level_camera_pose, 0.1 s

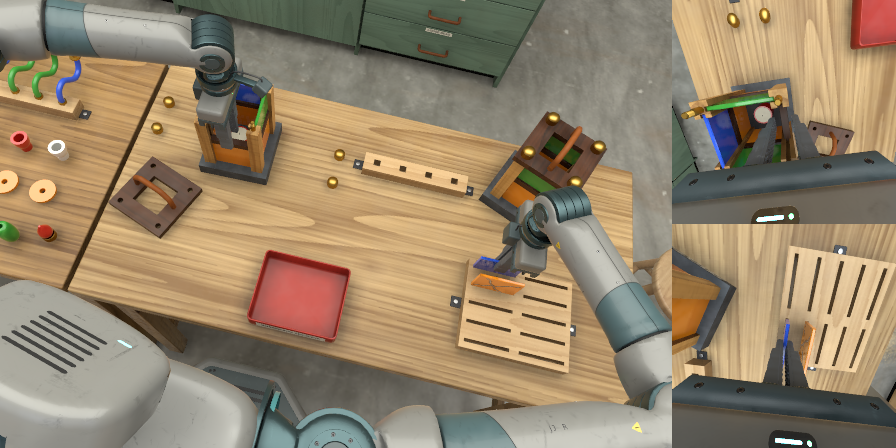R 416 987 353, 0 100 0, -23 0 -97, 5. L -147 914 589, 0 100 0, -19 0 -98, 30. Base. Camera 1053, 7 91 40, 100 -8 0
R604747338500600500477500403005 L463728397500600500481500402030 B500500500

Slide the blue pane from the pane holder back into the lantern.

R597735341500600500477500403000 L462712397500600500480500402030
